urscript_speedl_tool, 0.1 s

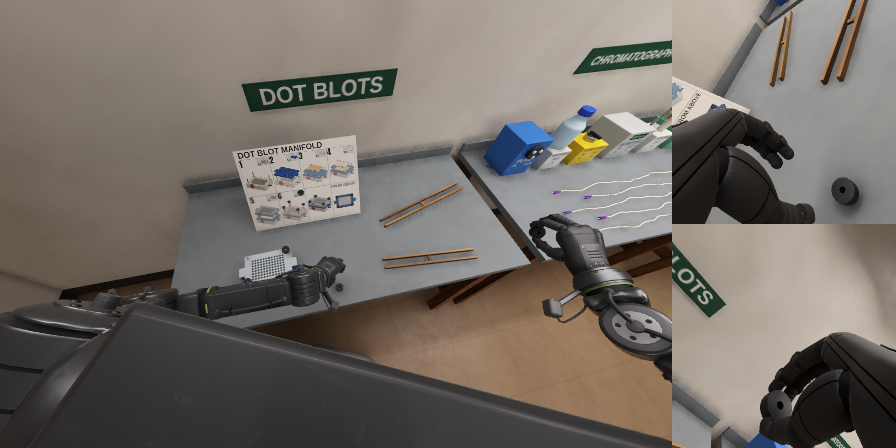R 419 396 243, 8 67 74, -9 -73 68, 17, tips 12 22 105, 20 52 105, 5 52 106, -9 36 47, -18 35 43. L -5 664 246, 3 100 7, -55 7 -83, 41, tips 13 -12 104, 20 -66 106, 5 -66 105, -9 -34 56, -18 -33 50. Base. Camera 748, 0 83 55, 100 0 0

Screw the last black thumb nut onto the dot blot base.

speedl(in_tool([0.000, 0.000, 0.000, 0.00, 0.00, 0.00]), a=5) # right
rq_move(248) # right
set_thumb([0.000, 0.000, 0.000]) # right
set_index([0.000, 0.000, 0.000]) # right
set_middle([0.000, 0.000, 0.000]) # right
set_ring([0.000, 0.000, 0.000]) # right
set_little([0.000, 0.000, 0.000]) # right
speedl(in_tool([0.026, 0.003, 0.047, -0.10, 0.07, -0.14]), a=5) # left
rq_move(124) # left
set_thumb([0.000, 0.000, 0.000]) # left
set_index([0.000, 0.000, 0.000]) # left
set_middle([0.000, 0.000, 0.000]) # left
set_ring([0.000, 0.000, 0.000]) # left
set_little([0.000, 0.000, 0.000]) # left
set_base([0.000, 0.000, 0.00])
